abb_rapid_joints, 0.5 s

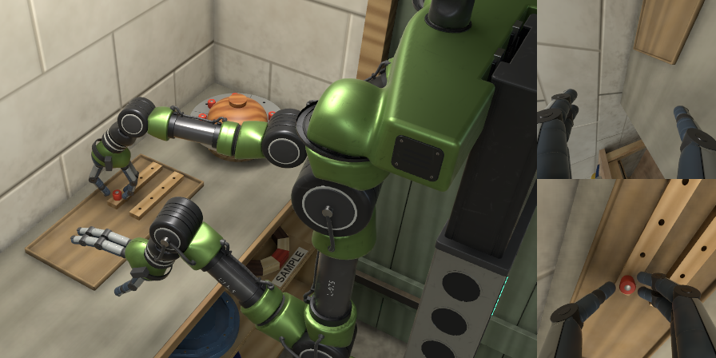R joints -19 42 54 10 -56 164, 731 18 44, 0 0 -100, -85 -53 0, 29, tips 0 -24 145, 12 22 147, -12 22 147. L joints 11 -8 138 0 -108 0, 510 307 179, 87 18 -46, -45 -9 -89, 126, tips 0 75 145, 12 -74 147, -12 -74 147. Torso joints 547. Base. Camera -177 935 1180, 35 -67 -65, -86 -50 4
T_ROB_R: MoveAbsJ [-18.9,41.8,53.5,10.0,-56.4,164.3], vmax, fine, tool0;
T_ROB_R: g_MoveTo 28.9;
T_ROB_R: Set_thumb [0.0,-23.6,145.5];
T_ROB_R: Set_index [11.5,22.5,146.6];
T_ROB_R: Set_middle [-11.5,22.3,146.6];
T_ROB_L: MoveAbsJ [11.1,-8.1,138.5,-0.3,-107.7,0.3], vmax, fine, tool0;
T_ROB_L: g_MoveTo 126.1;
T_ROB_L: Set_thumb [0.0,75.2,145.4];
T_ROB_L: Set_index [11.5,-74.1,146.5];
T_ROB_L: Set_middle [-11.5,-74.1,146.5];
Set_torso [547.5];
Set_base [0.0,0.0,0.0];

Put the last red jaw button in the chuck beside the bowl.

T_ROB_R: MoveAbsJ [-18.9,41.8,53.0,10.0,-55.9,164.2], vmax, fine, tool0;
T_ROB_R: g_MoveTo 15.5;
T_ROB_R: Set_thumb [0.0,-17.6,145.5];
T_ROB_R: Set_index [11.5,16.5,146.5];
T_ROB_R: Set_middle [-11.5,16.9,146.6];
